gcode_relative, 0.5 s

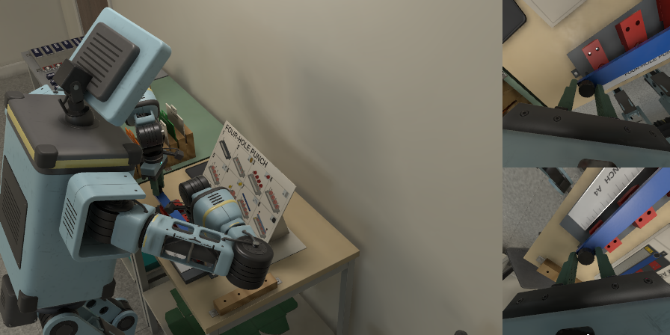R 301 -161 103, 0 -1 -100, 55 83 -1, 34. L 306 163 105, -1 0 -100, -71 -70 0, 34. Base. Camera -164 -1276 1280, 40 69 -60, 85 -52 -4

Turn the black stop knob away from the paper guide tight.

T1 G91 G1 X0.2 Y-0.4 Z-0.1 A0.1 B0.5 C59.1 S33.4
T2 G91 G1 X0.3 Y0.8 Z0.1 A0.3 B-0.1 C59.0 S33.7
